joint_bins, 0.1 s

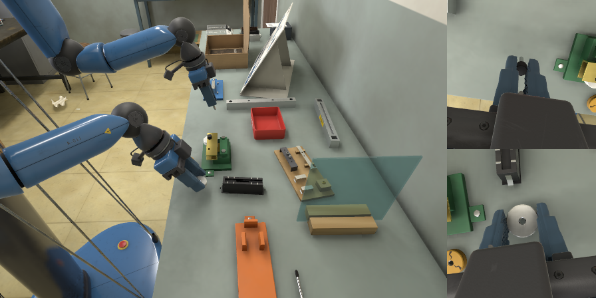R joints -22 -23 111 -27 -65 52, 391 -185 50, 53 -22 -82, -39 -92 0, 36. L joints -16 8 96 1 -87 -6, 531 77 108, 28 -11 -95, -38 -93 -1, 12. Torso joints 786. Base. Camera 281 -652 538, 28 72 -64, 92 -39 -4

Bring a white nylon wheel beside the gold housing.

126 128 123 126 132 132 1 128 128 128 128 128 128 0 128 128 128 128
